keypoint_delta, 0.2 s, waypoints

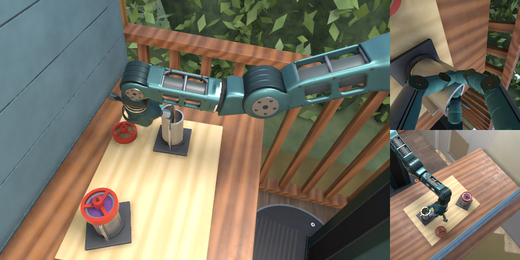R -64 570 566, 35 70 62, 70 -64 33, 0, tips 0 -6 151, 5 3 151, -9 5 152. Base. Camera 711, 5 75 65, 100 -6 0

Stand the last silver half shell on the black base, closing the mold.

R501507499476523488526477510t500526481i468482470m534481470 B500500500
